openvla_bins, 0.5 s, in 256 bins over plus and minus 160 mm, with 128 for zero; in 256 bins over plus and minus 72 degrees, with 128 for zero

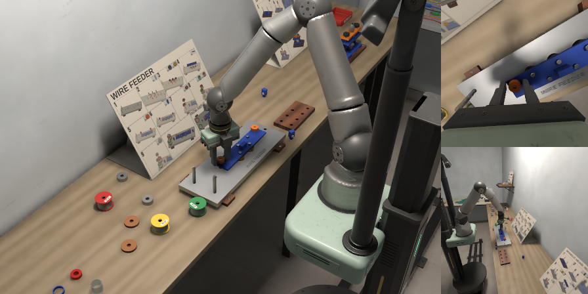R 0 37 1765, 1 78 63, 86 -33 39, 35. Base. Camera 1201, 0 -78 -63

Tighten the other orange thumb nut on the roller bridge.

128 128 128 128 91 99 82 128 128 128
